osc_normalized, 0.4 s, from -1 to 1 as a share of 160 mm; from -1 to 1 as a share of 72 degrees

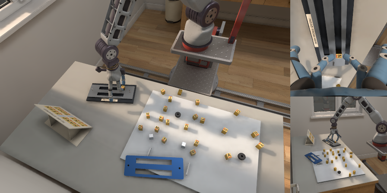R 730 -301 49, -3 -2 -100, -96 -27 3, 126, tips 18 -98 131, 18 104 128, -18 20 147, -18 -19 147. Camera 1184 109 758, -50 -29 -82, -39 92 -8

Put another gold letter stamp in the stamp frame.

[0.044, 0.251, 0.204, 0.002, -0.007, 0.165, -1.00, 0.000, 0.000, 0.000, 0.000, 0.000, 0.000, 0.000, 0.000, 0.000, 0.000, 0.000, 0.000]
